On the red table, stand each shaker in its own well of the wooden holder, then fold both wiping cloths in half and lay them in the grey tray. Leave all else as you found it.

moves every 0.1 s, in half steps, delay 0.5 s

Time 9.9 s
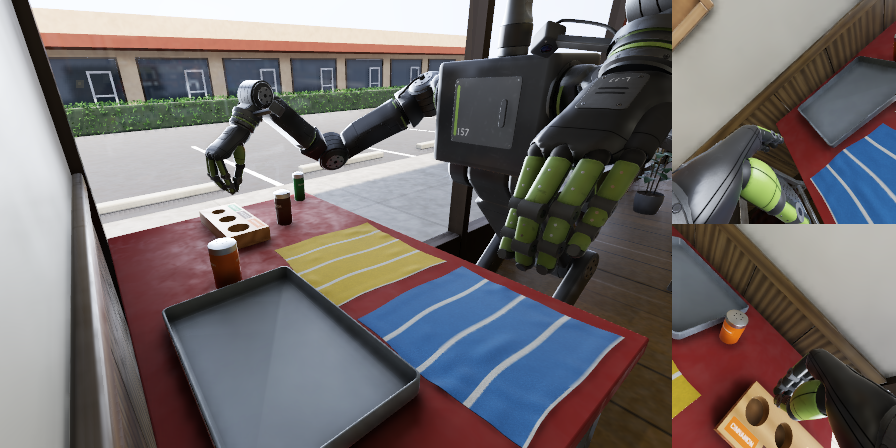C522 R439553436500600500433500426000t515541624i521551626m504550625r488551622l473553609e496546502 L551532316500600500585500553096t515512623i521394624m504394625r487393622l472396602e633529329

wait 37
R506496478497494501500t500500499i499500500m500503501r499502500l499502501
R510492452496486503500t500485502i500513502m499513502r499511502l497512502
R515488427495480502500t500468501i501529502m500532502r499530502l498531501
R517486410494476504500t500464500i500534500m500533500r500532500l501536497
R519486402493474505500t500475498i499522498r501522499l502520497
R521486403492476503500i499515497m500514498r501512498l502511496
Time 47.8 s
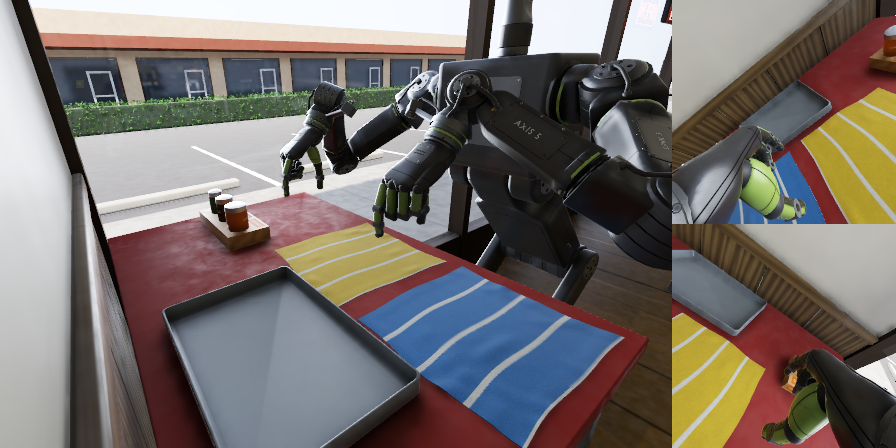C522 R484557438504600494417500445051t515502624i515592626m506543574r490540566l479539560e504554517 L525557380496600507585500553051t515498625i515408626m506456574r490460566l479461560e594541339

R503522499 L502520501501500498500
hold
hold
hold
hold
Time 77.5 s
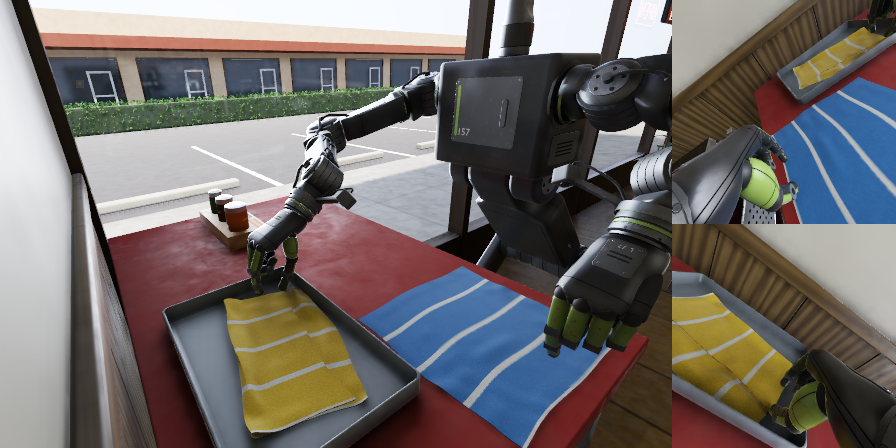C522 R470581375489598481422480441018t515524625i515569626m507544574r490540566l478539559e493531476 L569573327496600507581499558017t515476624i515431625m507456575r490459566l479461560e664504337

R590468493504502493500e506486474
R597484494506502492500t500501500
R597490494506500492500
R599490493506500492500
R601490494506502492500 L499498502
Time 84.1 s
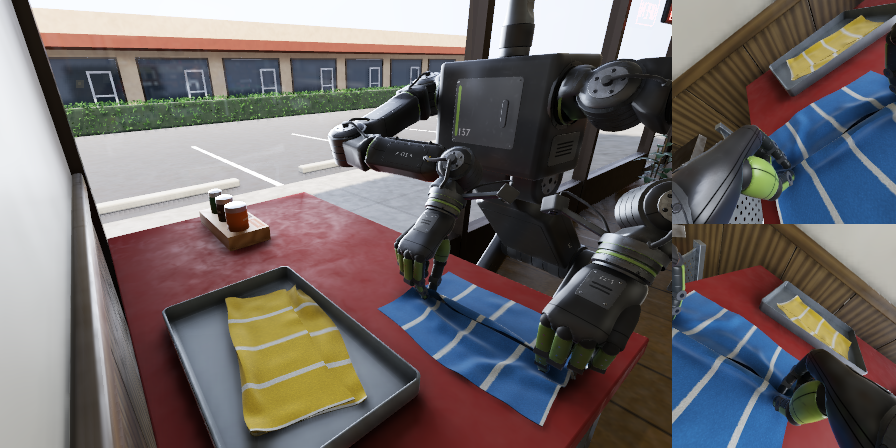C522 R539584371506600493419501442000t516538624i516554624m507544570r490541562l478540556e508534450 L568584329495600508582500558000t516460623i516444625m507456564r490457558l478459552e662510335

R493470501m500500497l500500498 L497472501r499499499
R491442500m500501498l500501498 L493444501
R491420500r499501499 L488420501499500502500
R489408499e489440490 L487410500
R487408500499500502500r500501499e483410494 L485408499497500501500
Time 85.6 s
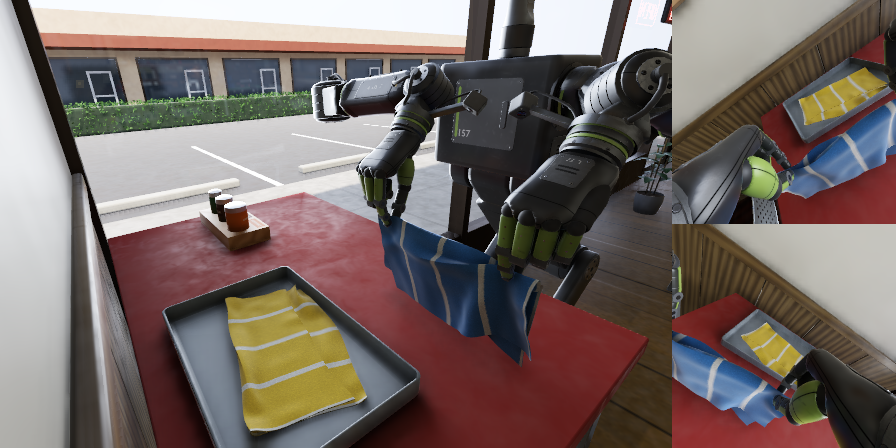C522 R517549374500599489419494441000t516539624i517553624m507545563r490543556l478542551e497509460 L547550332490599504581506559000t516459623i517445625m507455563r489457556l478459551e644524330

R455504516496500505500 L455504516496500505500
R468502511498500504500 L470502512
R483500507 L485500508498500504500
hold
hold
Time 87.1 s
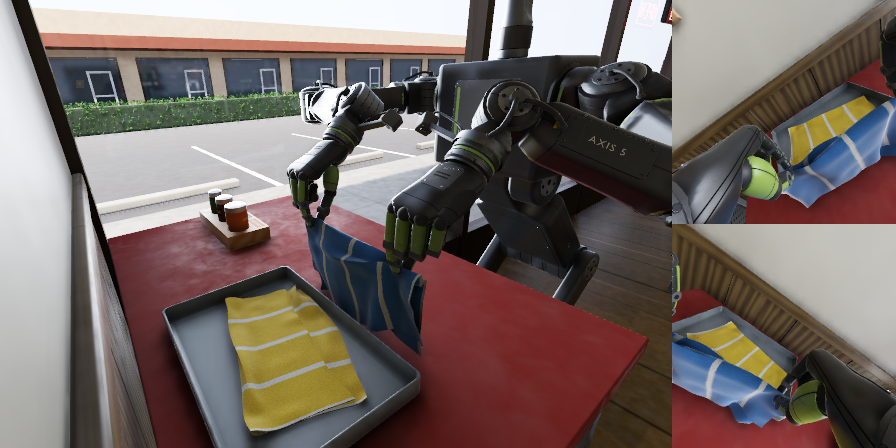C522 R489553379492598483421483441000t516539624i517553624m507545563r490543556l478542551e490512477 L520554338482598497579516559000t516459623i517445625m507455563r489457556l478459551e616537331

R455530469495500506500 L455530469495500506500
R455532469495500506500e513518473 L455532469495500506500
R455534469495500506500e515516469 L455532469495500506500
R455534469495500506500 L454532471496500507500
R455534469496500505500 L455534469497500505500
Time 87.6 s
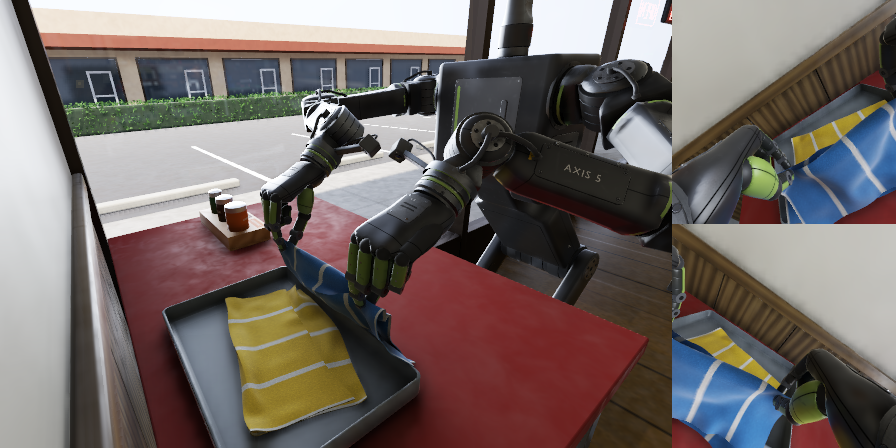C522 R476560369486597479423476441000t516539624i517553624m507545563r490543556l478542551e492517471 L507561328476597493578523558000t516459623i517445625m507455563r489457556l478459551e610541334

R455534469 L455532469496500505500
R458530468496500503500 L455530469496498505500
R460530472496500505500 L458528473
R467524477 L467522477498500504500
R477516484 L477514484
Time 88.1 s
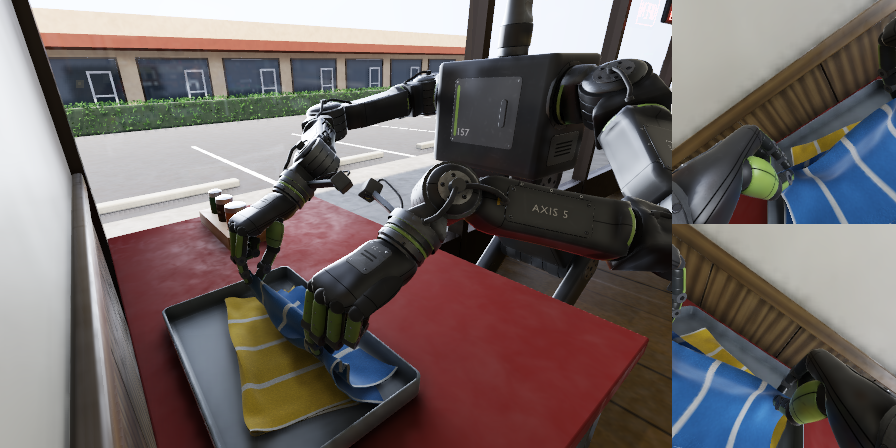C522 R464570360482595475424471442000t516539624i517553624m507545563r490543556l478542551e497522463 L494571319472596490577528557000t516459623i517445625m507455563r489457556l478459551e602544338

R489504495 L487506494
R497498501
R500496504499500502500
R503498504499500502500
hold
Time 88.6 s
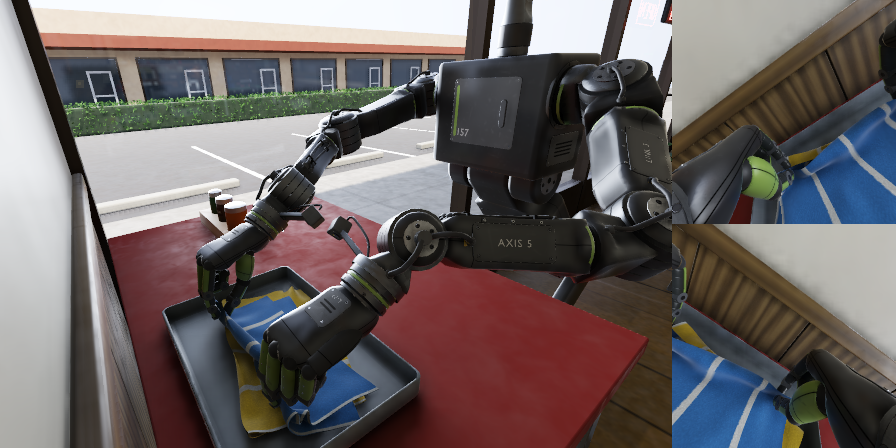C522 R453578352480595474424468443000t516539624i517553624m507545563r490543556l478542551e505527451 L484579311470595488576531557000t516459623i517445625m507455563r489457556l478459551e593545342

hold
R495480497 L495482497
R491460496t500506497i501496498m500500502r500499502l500499501 L492462494t500496498i501505498m500500502r500501502l500500501
R499436502t499495500i499507501m499499503r500498507l501498506 L498436499t499507500i499494500m500501503r500501503l500501503e493470488
R514422513t499487501i498515501m499499509r500498506l501498505e472458524 L513420511t499515501i498487501m499501509r500502508l500501505e508468479
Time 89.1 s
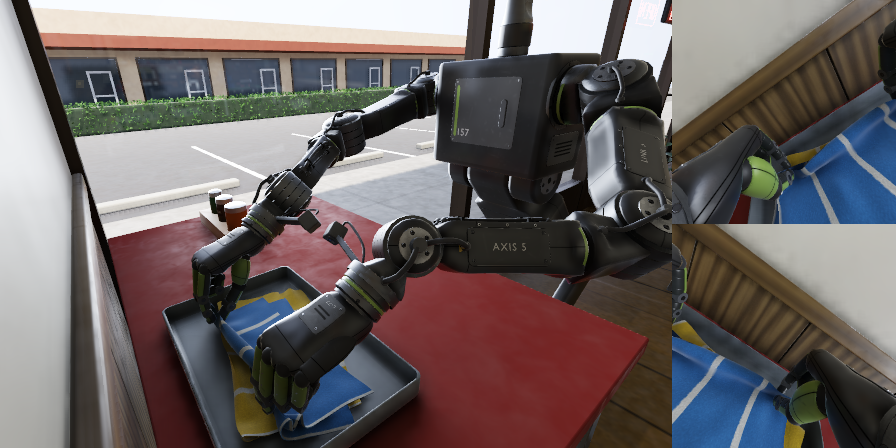C522 R453579351479594473425467443000t516539624i517553624m507545563r490543556l478542551e506527451 L483579311469594488576532557000t516459623i517445625m507455563r489457556l478459551e592545342

R536424531501500498500t499485501i498516501m500499505l500499503e457454546 L536424531501500498500t499516501i498486501m499501505l501501504
R558440546503500495500t500490501i499510501m500500503r500500502l500500502e458470559 L559440547503500495500t500510501
R572462558506500492500t500496500i500503500m500500502r500500502e464482560 L574462554504500493500i500497500m500500502r500501503l500500502
R577478560506500492500r500500502l500500502e471486555 L578480558505500494500r500500502l500500502
R579490561506500492500m500500502r500500502l500500502e477490547 L579492561506500492500
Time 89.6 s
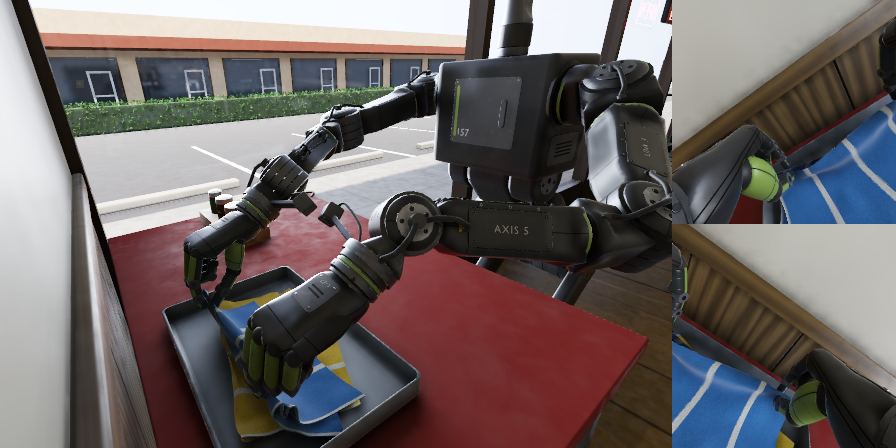C522 R453567351479594473425467443003t515534624i516560625m506544567r490541561l479540555e503521453 L483567311469594488576532557003t515466623i516439625m507456567r490458560l478460554e592540339

R579490561507500490500m500500502r500500502e482488542 L579490561506500492500m500500502r500500501
R579490561507500490500 L579488561506500492500m500500502l501500501
R576490559506500492500m500500502l501500501 L578490558506502492500m500500502
R568490553506500492500m500500501 L568490551506502492500l501501501e539486492
R559492544506500492500 L557492543506500492500e529486494
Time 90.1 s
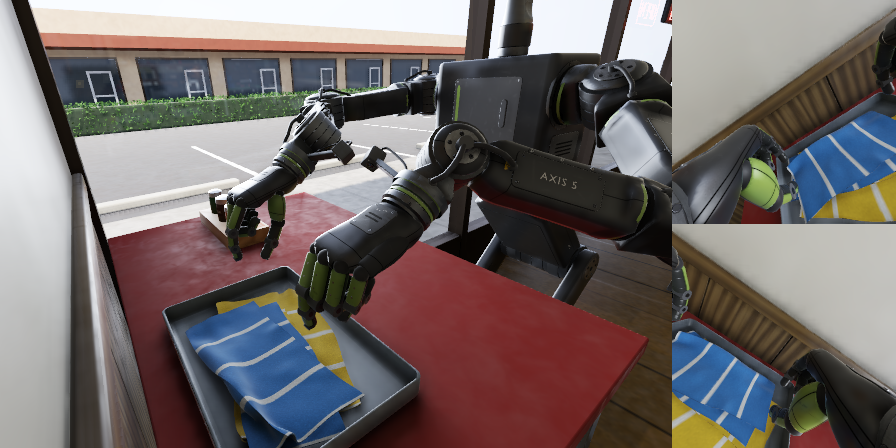C522 R472557366484596477423473442017t515524624i515570625m506544572r490540564l478539558e493515469 L502558325474596491577526558017t515476624i515430625m506456572r490459566l478460558e606539334

R544494533 L543494535e520492496
R531496524502500496500 L530498526503500495500e515496496
R515496514502500496500 L517498515
hold
R501500503 L501498503
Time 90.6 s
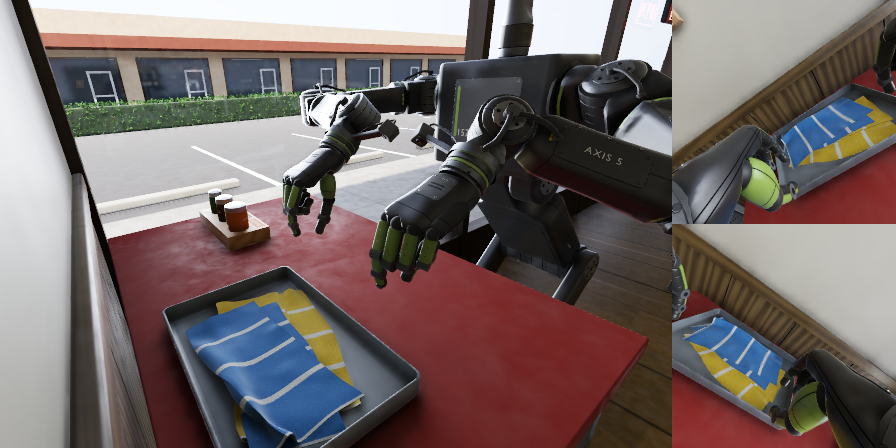C522 R491554381491598482421482441017t515524624i515570625m506544574r490540566l479539560e490512478 L522555340480598496579519559017t515476624i515430625m506456574r490460567l479461559e619537331

hold
hold
hold
hold
hold
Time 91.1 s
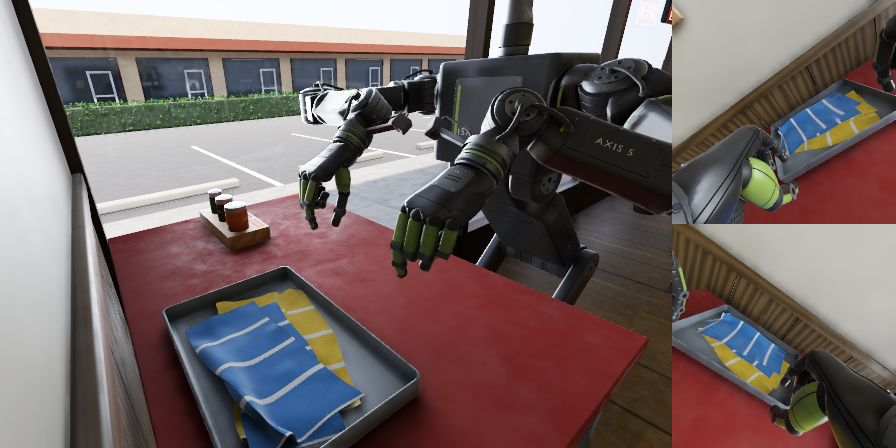C522 R495554384493598483421484441017t515524624i515570625m506544574r490540566l479539560e489512479 L526555343482598497579516559017t515476624i515430625m506456574r490460567l479461559e621536331

hold
hold
hold
hold
hold
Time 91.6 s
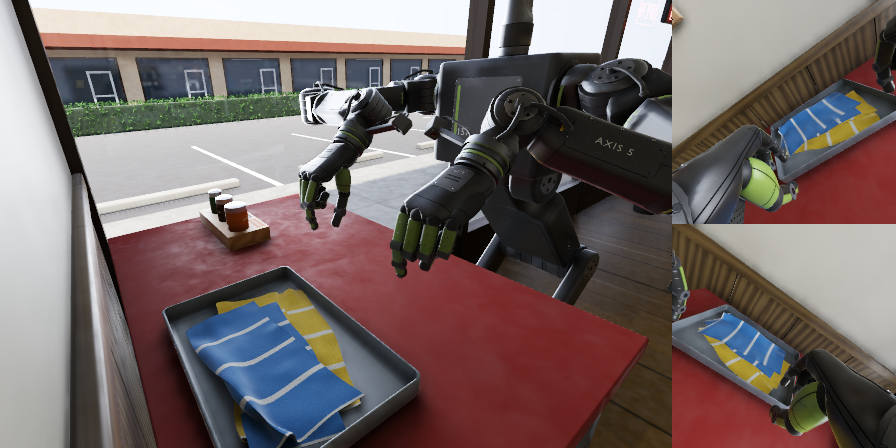C522 R495554384493598483421484441017t515524624i515570625m506544574r490540566l479539560e489512479 L526555343482598497579516559017t515476624i515430625m506456574r490460567l479461559e621536331

hold
hold
hold
hold
hold
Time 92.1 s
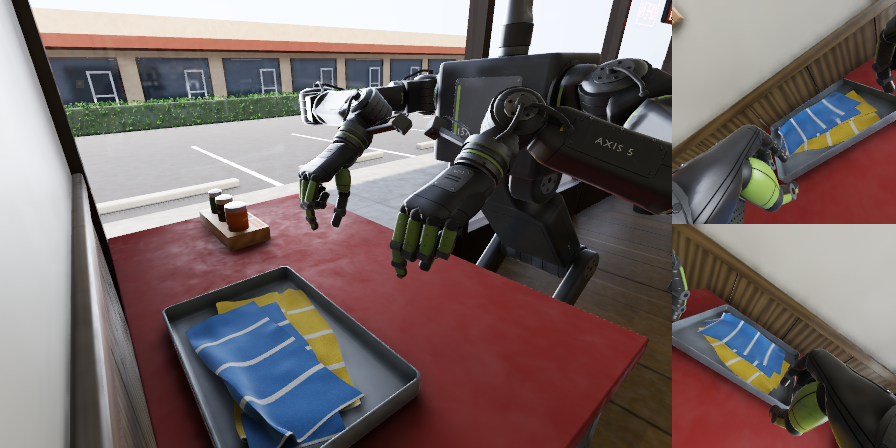C522 R495554384493598483421484441017t515524624i515570625m506544574r490540566l479539560e489512479 L526555343482598497579516559017t515476624i515430625m506456574r490460567l479461559e621536331

done
